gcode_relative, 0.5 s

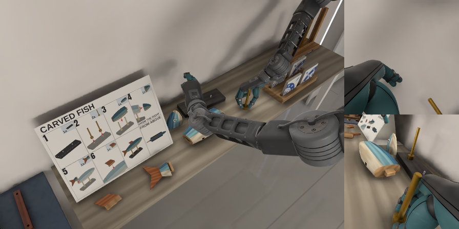R 376 -162 817, 0 35 -94, 100 1 1, 17, tips 15 32 123, 24 64 125, 6 64 125, -10 42 56. L 628 -49 976, 25 -67 -70, -24 66 -71, 96, tips 15 12 123, 24 -106 124, 6 -106 125, -10 -40 66. Base. Camera 588 732 1716, 9 -66 -75, -99 -14 0

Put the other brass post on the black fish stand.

T1 G91 G1 X50.1 Y2.0 Z34.1 A-1.5 B-3.4 C-2.1 S2.0
